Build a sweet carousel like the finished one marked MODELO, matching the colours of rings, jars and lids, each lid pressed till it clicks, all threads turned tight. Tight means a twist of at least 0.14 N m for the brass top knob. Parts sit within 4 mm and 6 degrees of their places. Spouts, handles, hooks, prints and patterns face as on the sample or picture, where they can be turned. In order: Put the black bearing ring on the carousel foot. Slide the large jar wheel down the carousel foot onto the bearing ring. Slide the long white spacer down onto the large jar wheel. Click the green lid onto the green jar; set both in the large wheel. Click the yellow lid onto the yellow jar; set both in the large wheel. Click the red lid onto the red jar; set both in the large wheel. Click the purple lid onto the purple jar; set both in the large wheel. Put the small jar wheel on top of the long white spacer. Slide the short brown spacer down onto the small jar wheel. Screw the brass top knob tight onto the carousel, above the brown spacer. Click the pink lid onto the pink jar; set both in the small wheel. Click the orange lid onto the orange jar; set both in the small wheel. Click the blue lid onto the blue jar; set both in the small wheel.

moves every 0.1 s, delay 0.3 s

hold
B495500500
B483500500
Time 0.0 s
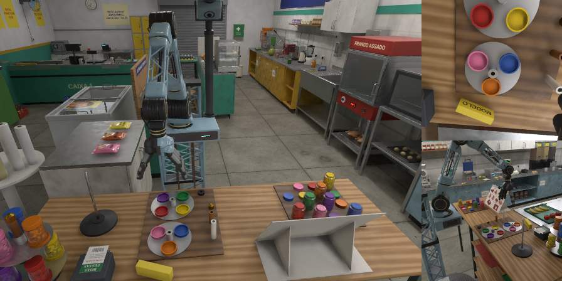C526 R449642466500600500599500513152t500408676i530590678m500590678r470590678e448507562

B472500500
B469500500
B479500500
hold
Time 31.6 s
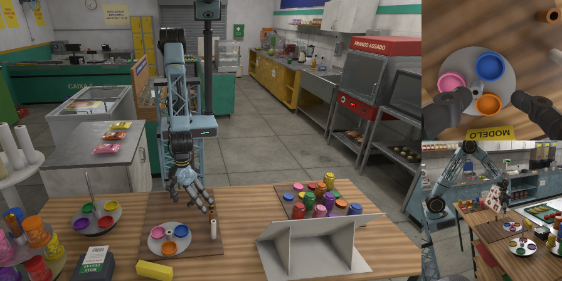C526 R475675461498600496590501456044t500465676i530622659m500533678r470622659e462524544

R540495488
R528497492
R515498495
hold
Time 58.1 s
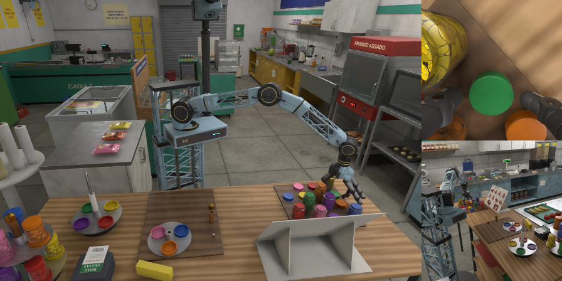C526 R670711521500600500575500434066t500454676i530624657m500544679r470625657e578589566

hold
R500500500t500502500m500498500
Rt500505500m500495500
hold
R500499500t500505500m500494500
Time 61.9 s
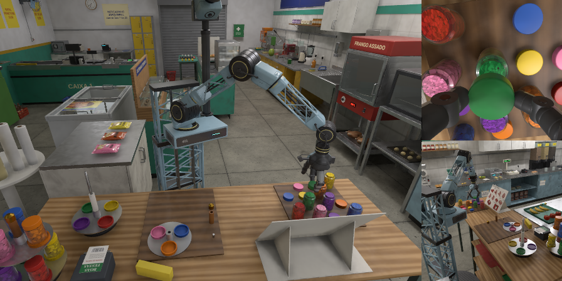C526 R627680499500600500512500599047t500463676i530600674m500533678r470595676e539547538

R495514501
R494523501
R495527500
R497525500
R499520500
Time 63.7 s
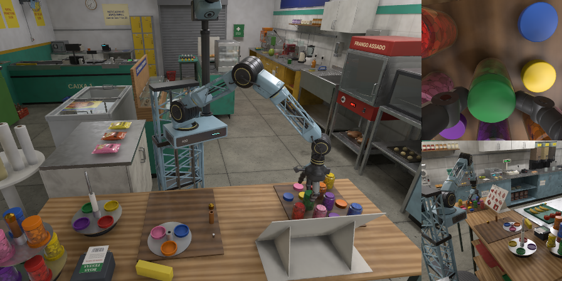C526 R625696499500600500512500599046t500464675i530600674m500533677r470595676e543553535

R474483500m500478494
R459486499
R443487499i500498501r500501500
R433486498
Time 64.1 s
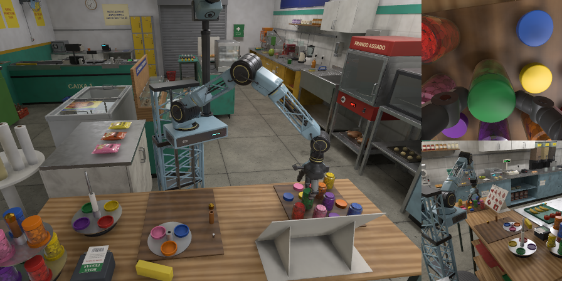C526 R622692499500600500512500599047t500463675i530600675m500534678r470594676e541551535

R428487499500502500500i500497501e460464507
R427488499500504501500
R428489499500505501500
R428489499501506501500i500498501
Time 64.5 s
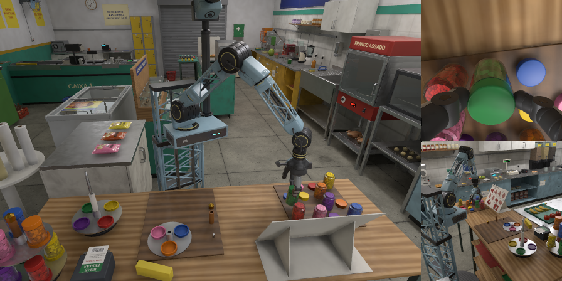C526 R595686498501600499513500599047t500463675i530597675m500534678r470595676e523534537

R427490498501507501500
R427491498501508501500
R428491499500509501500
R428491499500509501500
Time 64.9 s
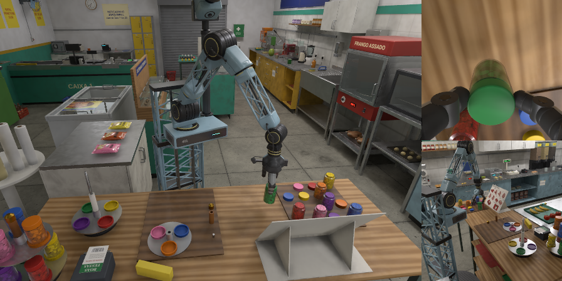C526 R566682498501600500521500598047t500463675i530595676m500534678r470595676e507522540

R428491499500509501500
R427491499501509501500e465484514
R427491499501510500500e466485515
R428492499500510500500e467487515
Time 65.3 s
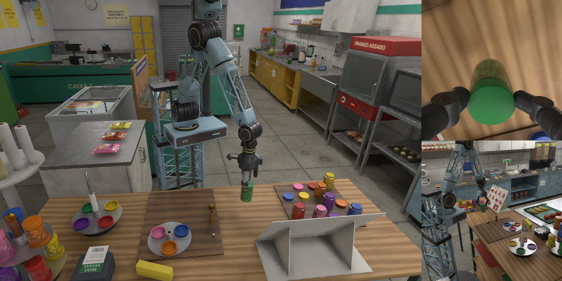C526 R536679498500600499533501594047t500463675i530594677m500534678r470595676e491514545

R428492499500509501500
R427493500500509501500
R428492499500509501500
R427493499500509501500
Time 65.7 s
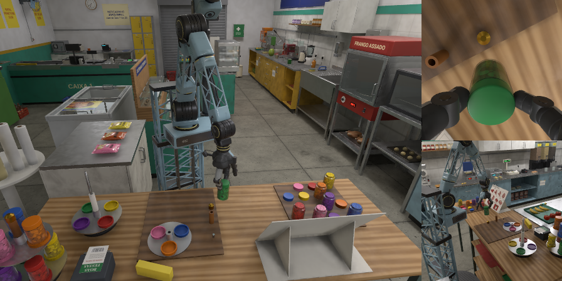C526 R511676498501600500544500590047t500463675i530594677m500534678r470595676e480509550

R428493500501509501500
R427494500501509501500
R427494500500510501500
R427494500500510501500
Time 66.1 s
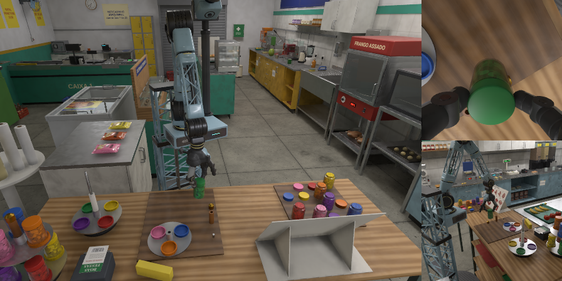C526 R481673498501600499555500584047t500463675i530594677m500534678r470595676e467506556

R428494500500509501500
R428495500500509501500
R427496500500509501500
R427496501500509501500
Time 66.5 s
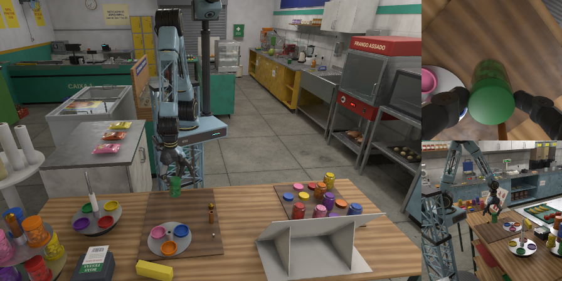C526 R448671499501600500567499575047t500463675i530594677m500534678r470595676e453504560

R427496500500509501500
R427497499500509501500e478507494
R427497497500509501500
R428497496500507501500
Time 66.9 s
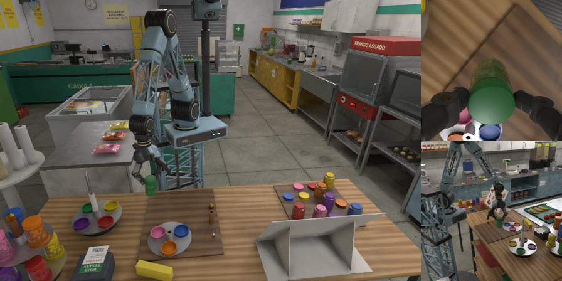C526 R422670499501600500574499567047t500463675i530594677m500534678r470595676e445505561

R428497494500506501500
R428498492500505501500
R428499489
R430500486
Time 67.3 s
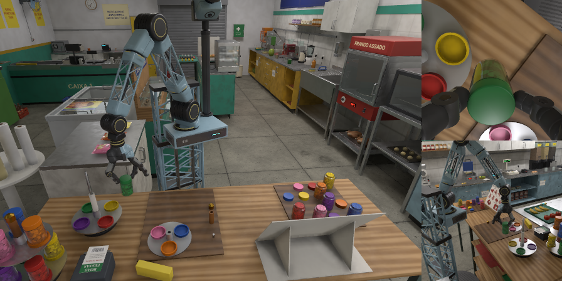C526 R393669498501600500581499558047t500463675i530594677m500534678r470595676e435508558

R436501484499501501500
R446501484
R461501487
R475500490e482510497
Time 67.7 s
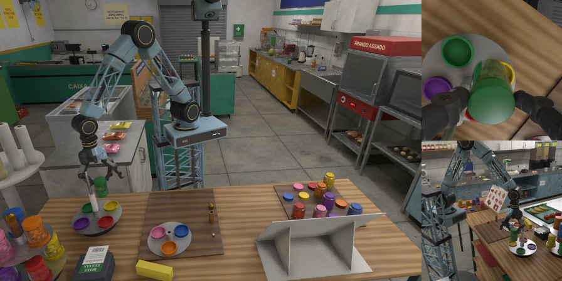C526 R361669493501600500584499555047t500463675i530594677m500534678r470595676e417517552

R489499494e489505501
R497499498e496501502
Re501499501
hold
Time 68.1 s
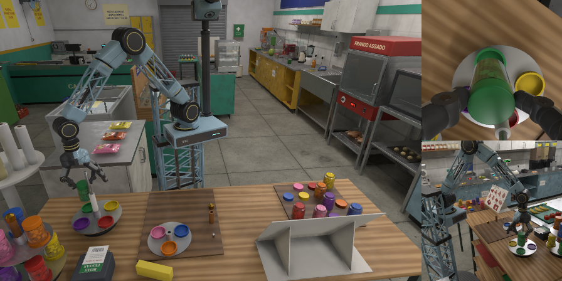C526 R349669489501600500584499555047t500463675i530594677m500534678r470595676e410522549

hold
hold
R501508502e493503502
R501518504e485507503
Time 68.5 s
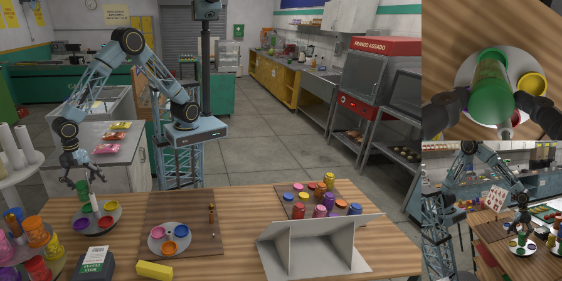C526 R349669489500600500584500555047t500463675i530594677m500534678r470595676e409522550

R501528505e477512503
R501530504m500477493e474514503
R502525502e478513503
R500517500e485510502
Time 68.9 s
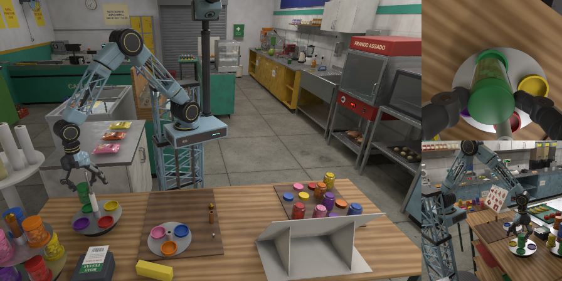C526 R349675490500600500584500555047t500463675i530594677m500534678r470595676e404524551

R500512500e489507501
R500510500e491506500
R500507501e494504500
R500506501e497503500
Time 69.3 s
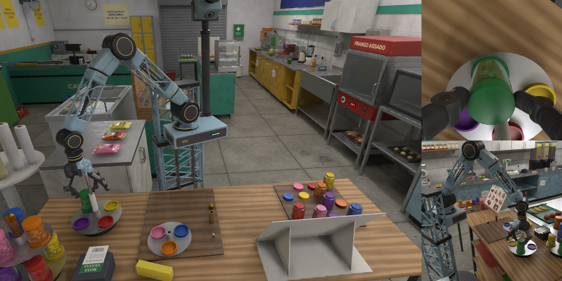C526 R349684490500600500584500555047t500463675i530594677m500534678r470595676e397529551

Re498503499
hold
hold
hold
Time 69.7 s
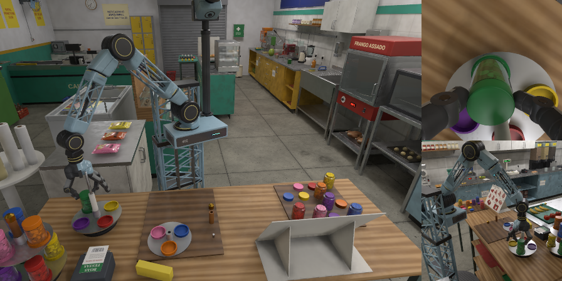C526 R349685490500600500584500555047t500463675i530594677m500533677r470595676e396529552

hold
Rt500513498m500479494
Rt500506499m500490498
R501499500t500500499m500500501
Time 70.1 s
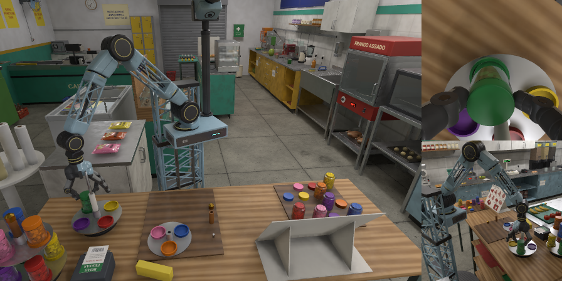C526 R349686491500600500584500555047t500463675i530594677m500533677r470595676e395530552

R500499500t500500499m500501500
R500497500t500499500
R500491500m500501499
R502483501t500499500
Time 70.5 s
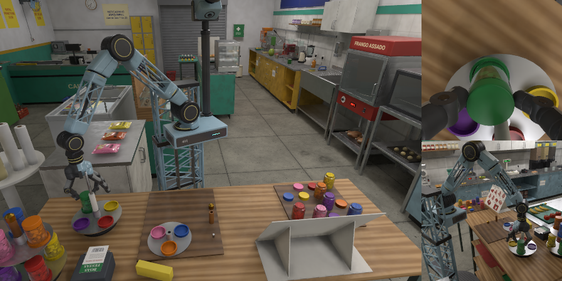C526 R349686491500600500584500555049t500461676i530594677m500534678r470595676e395530552

R511476505500501500500t500495500i500504498m500505500r500504498
R523474511500502500500t500493500i500517491m500509501r500516491
R539475518500505500500t500494500i500523486m500508501r500520488
R553478523500508500500i500522486r500519488
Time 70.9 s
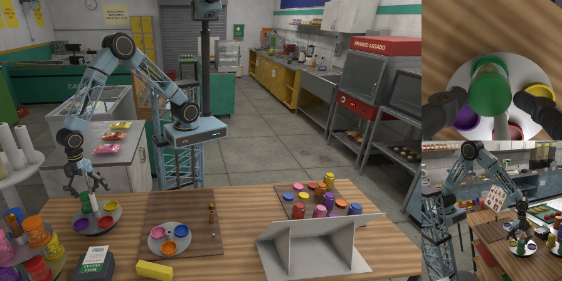C526 R351680491500600500584500554053t500459676i530595677m500536677r470595676e398526554

R563483525501512500500t500499500i500514490r500514490
R567488523501515500500i500509493r500510492
R569494518501519499500i500505496r500508494
R570498513501523499500
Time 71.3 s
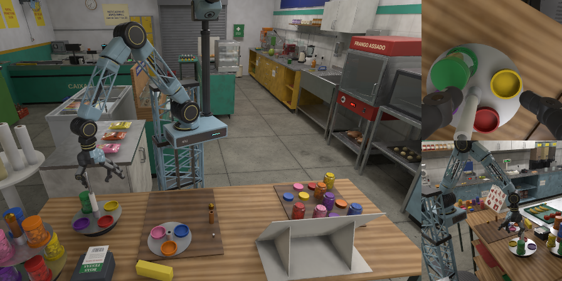C526 R367672498499600499588501547066t500454676i530618663m500543678r470615665e409517560

R570502509501524499500i500502498
R569504507500525499500i500502498
R567504506500524499500
R564504505500524499500i500503497
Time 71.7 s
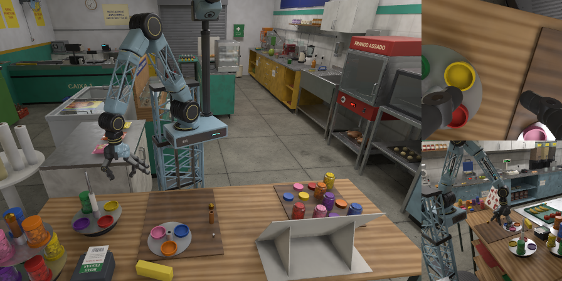C526 R394669505499600500598501521066t500454676i530623659m500544678r470625657e427508564

R561505503501523499500
R558506502501521499500
R555506501500520499500
R553506501500520499500
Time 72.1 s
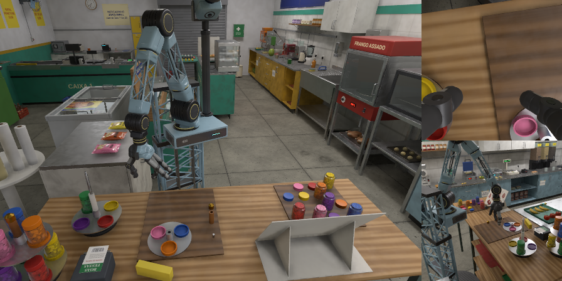C526 R424671507499600500598501482066t500454676i530622659m500544678r470624657e444504565

R552506501500519499500
R551506500500519499500
R550506500500519499500
R550507501500518499500
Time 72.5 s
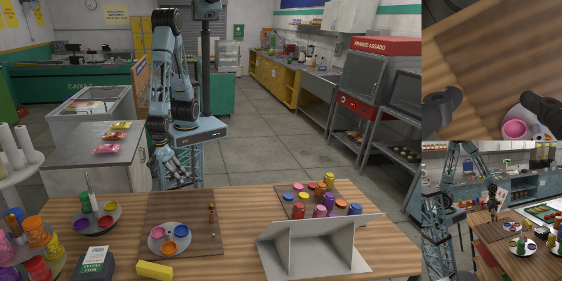C526 R446674507499600500590501456066t500454676i530622659m500544678r470624657e454504562

R549507501500518500500
R549507500500518500500
R549506500500518499500
R550506501500518499500
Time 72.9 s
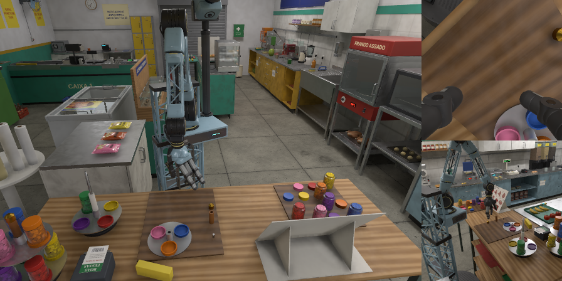C526 R466677507499600500575501434066t500454676i530622659m500544678r470624657e464504559

R549506502500518499500
R549506502500519499500
R550506501499519499500
R550505501499519500500
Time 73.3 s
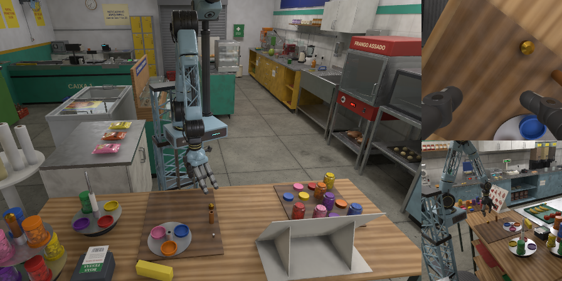C526 R484679507499600500558501419066t500454676i530622659m500544678r470624657e472506557

R551506503500518500500
R552506503500519499500
R553507503500520499500
R555506503500520499500
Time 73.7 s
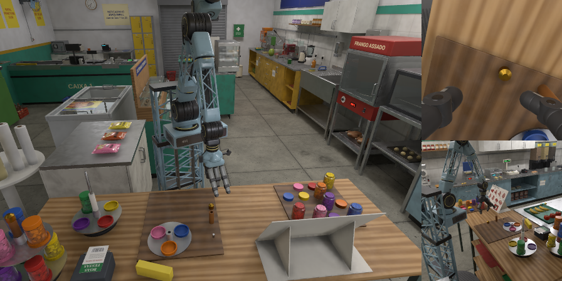C526 R504681507499600500535500406066t500454676i530622659m500544678r470624657e485508556

R558506504500521500500
R558506504499522500500
R561507505499523499500
R565507505500524499500
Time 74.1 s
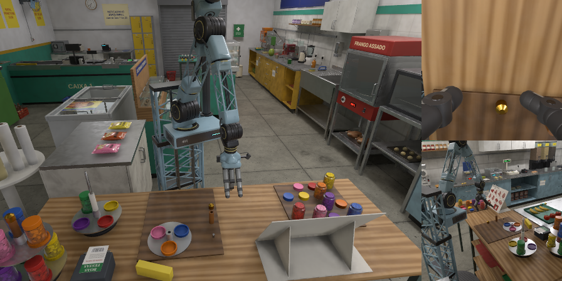C526 R526684509500600500507500400066t500454676i530622659m500544678r470624657e500512556

R568507505500524499500
R570507507500523500500
R570507508499521500500
R570507507499518499500
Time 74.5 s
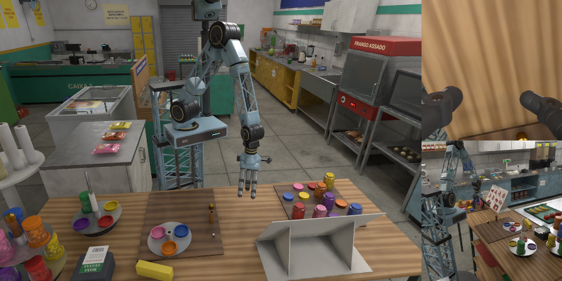C526 R555687510500600500470500405066t500454676i530622659m500544678r470624657e522519561

R571507507499514499500
R570507507500511499500
R571507509500507499500
R570507508500504499500
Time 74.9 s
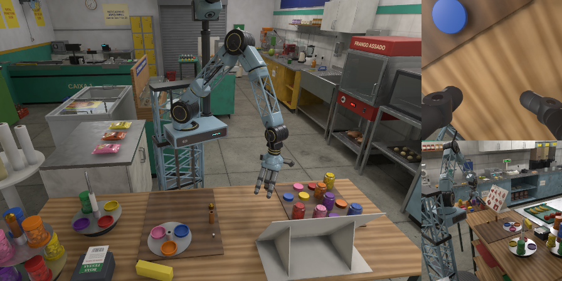C526 R584690513500600500446499416066t500454676i530622659m500544678r470624657e540529569

R566506508
R558505508
R545504506
R532503504
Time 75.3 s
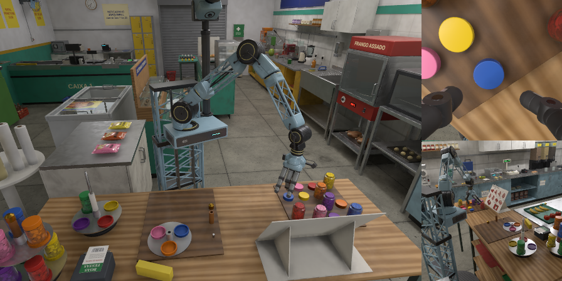C526 R612692516499600500440500420066t500454676i530622659m500544678r470624657e554541573

R518502502
hold
hold
hold
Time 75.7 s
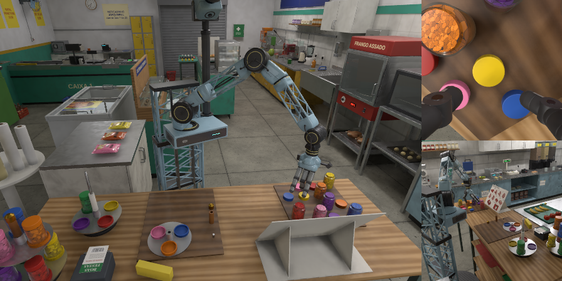C526 R627694518500600500440500420066t500454676i530622659m500544678r470624657e560548575

hold
hold
hold
hold
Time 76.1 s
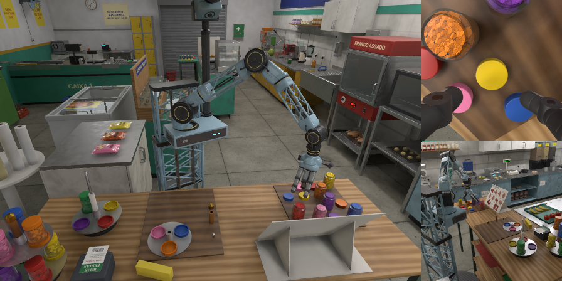C526 R627694518500600500440500420066t500454676i530622659m500544678r470624657e560548575

R499499499
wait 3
R500501500
R500508500
R499516500
R499529501
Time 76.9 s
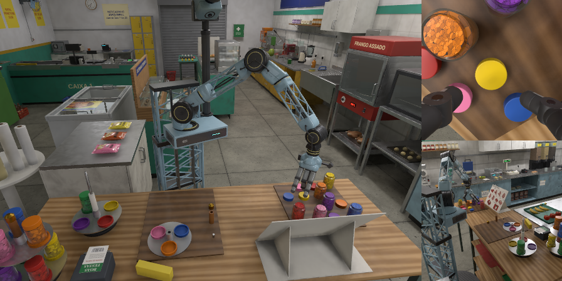C526 R627694518500600500440500420066t500454676i530622659m500544678r470624657e560548575

R499536500
R499535500
R500527499
R500517500
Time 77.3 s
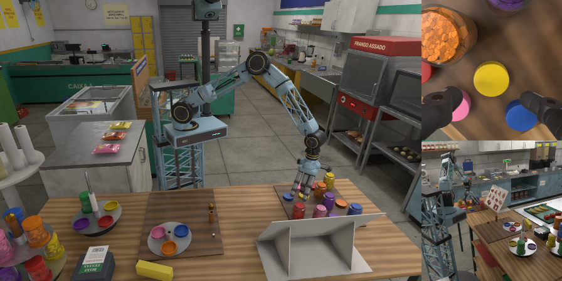C526 R627702519500600500440500420066t500454676i530622659m500544678r470624657e562552574

R500509501
R500504501
hold
hold
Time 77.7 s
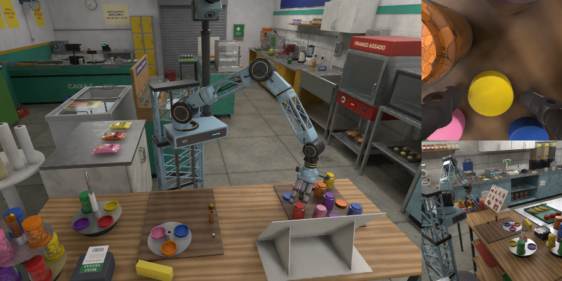C526 R627712518500600500440500420066t500454676i530622659m500544678r470624657e566559571

hold
R500499499t500503500i500503498m500496500
Rt500505500m500495500
Rm500495500
Rt500505500m500495500
Rt500505500m500495500
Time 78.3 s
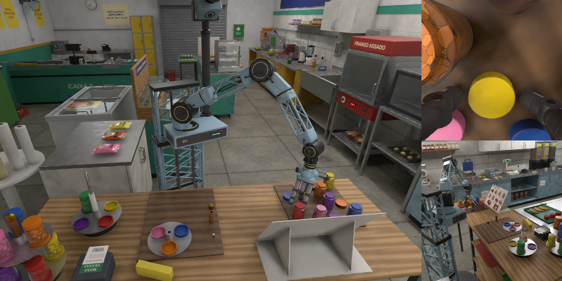C526 R627712518500600500440500420064t500455676i530623658m500542678r470624657e566559571

Rt500505500m500495500
Rt500505500m500495500
R500499500i500500501m500494499
R500492500t500512497i500494505m500480494r500497503
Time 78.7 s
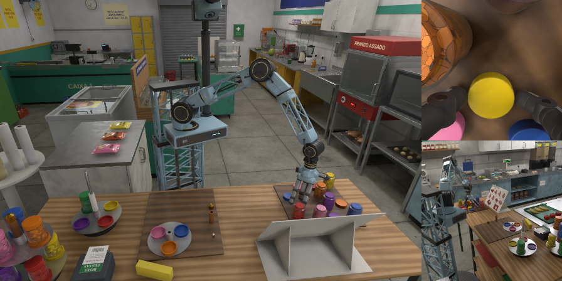C526 R627712518500600500440500420052t500461676i530625657m500536678r470624657e566559571

R500483500500499500500t500520494i500493506m500468489r500493506
R502469503500494500500t500523493i500490508m500465487r500491508
R504459508500489500500t500524493i500493505m500464487r500492507
R512451518500482500500i500496503r500492506
R519451527500477501500i500498501r500493505
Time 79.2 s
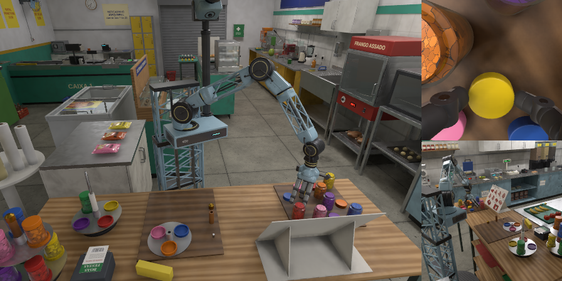C526 R627708518500600500441500419048t500463675i530616664m500534678r470620661e564555572

R531458532500475501500r500494504
R540468533500475501500i500501499r500494504
R551480529500474500500
R558489524500475500500r500495503
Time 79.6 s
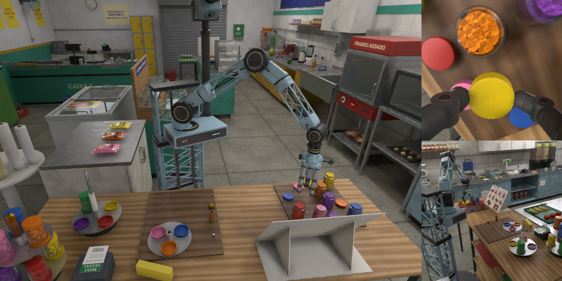C526 R633689526500600500465500406048t500463675i530607671m500534678r470611668e559546578

R557495520501481500500
R549497516501489500500
R535496511i500504497r500498501
R522496507500499499500
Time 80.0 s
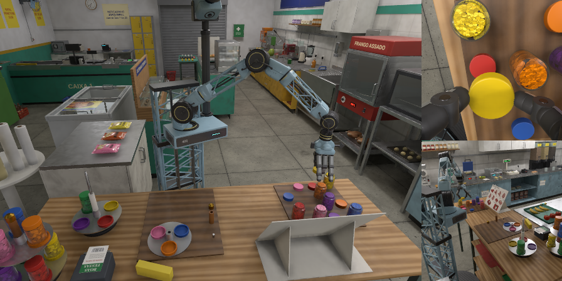C526 R654681537500600499499499400048t500463675i530604673m500534678r470605672e565554580

R511498503r500498501
hold
R500500500500500499500r500498501
hold
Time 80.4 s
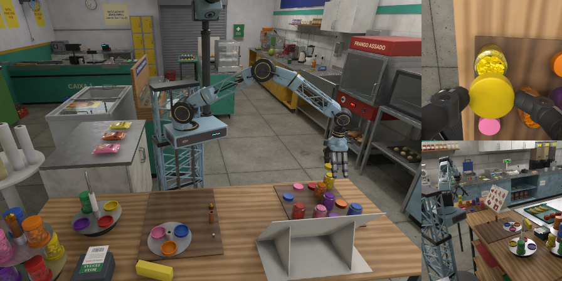C526 R667680542499600500506500400048t500463675i530602674m500534678r470603673e570561580

R499499500
R501503500r500498501
R503509500
R505518500
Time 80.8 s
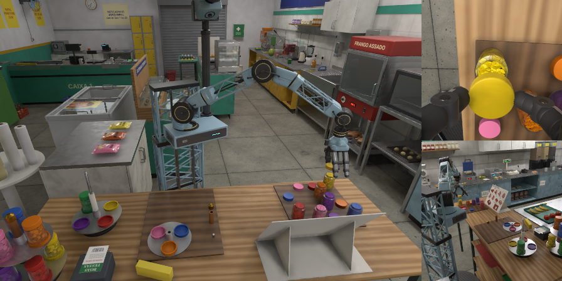C526 R667680542500600500506500400048t500463675i530602674m500534678r470601674e570561580

R505525500
R503526500r500498501
R501521500
R500516500
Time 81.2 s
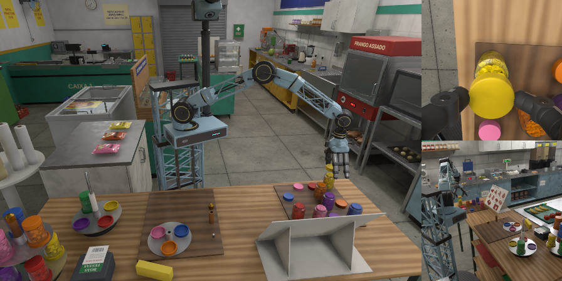C526 R669685542500600500506500400048t500463675i530602674m500534678r470600674e572566580

R499514500
R499515500
R499515500
R499516500
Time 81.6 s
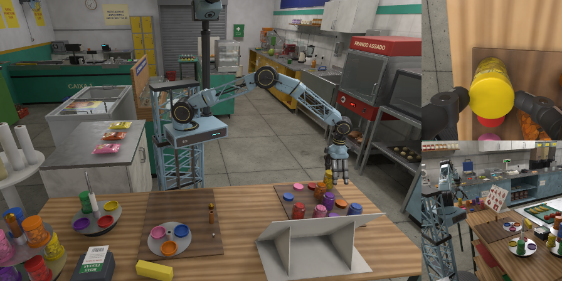C526 R669693542500600500506500400048t500463675i530602674m500534678r470598675e574570579

R499512500
hold
hold
R499502500t500519495i500505497m500471492r500498501
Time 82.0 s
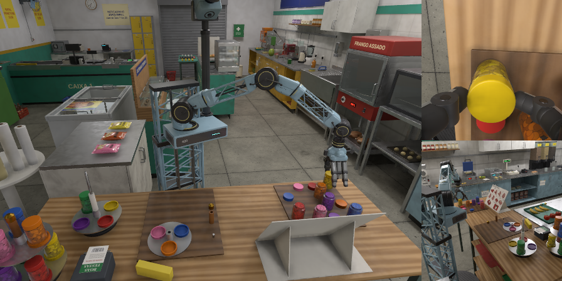C526 R670695542501600499506499400046t500463675i530602674m500533676r470598675e575571579

R498493500t500513497i500504497m500480496r500497501
R493482499i500505497r500498501
R484471498
R465467494m500478494r500499500
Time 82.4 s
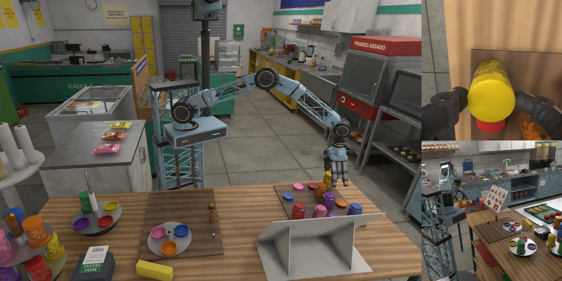C526 R669695542500600499506499400047t500463675i530603674m500534677r470597676e574570579

R448471491
R436478488500499500500
R431483488500498500500
R428488487500497501500
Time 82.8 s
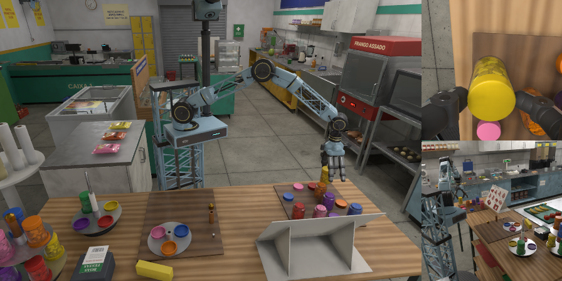C526 R660685540501600499506499400047t500463675i530606672m500534678r470595676e569560580

R427491487501497501500
R427493487501496501500
R428493487500496501500
R428494487500496501500
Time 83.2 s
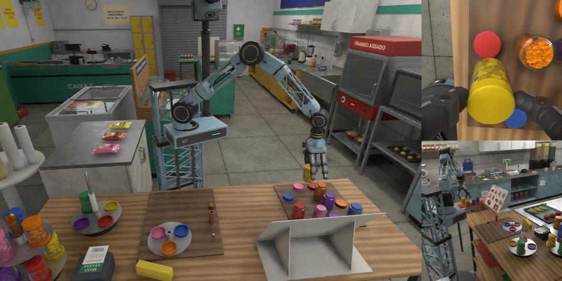C526 R632679536501600499509499400047t500463675i530606671m500534678r470595676e554539578

R428494487500496501500
R427495486500495502500
R428495487500495502500
R428496488500495501500
